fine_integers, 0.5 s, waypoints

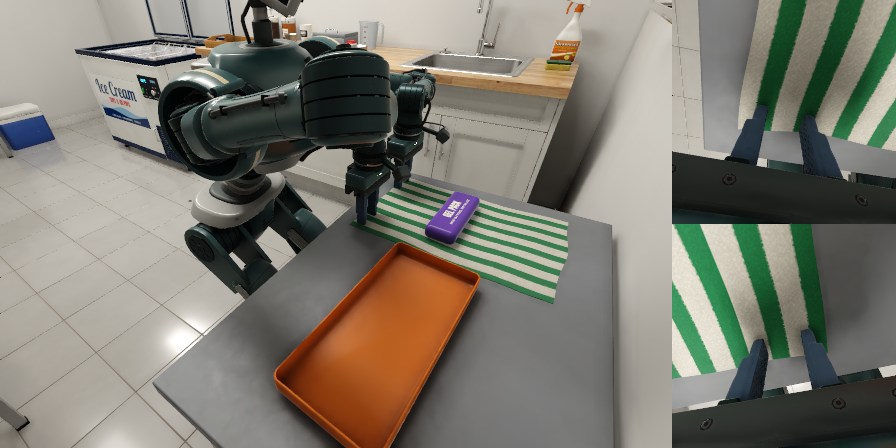R 274 -43 13, 0 0 -100, -21 -98 0, 34. L 308 141 13, 0 0 -100, -22 -98 0, 34. Base. Camera 457 -630 431, -33 74 -59, 92 39 -2
27375,-4349,1349,31206,-3365,-23,3443,30780,14142,1346,-31220,3452,21,3351,0,0,0

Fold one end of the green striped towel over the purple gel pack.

27567,-3831,1144,31162,-3351,32,2069,30759,13627,1155,-31211,3447,4,1973,1,-3,0
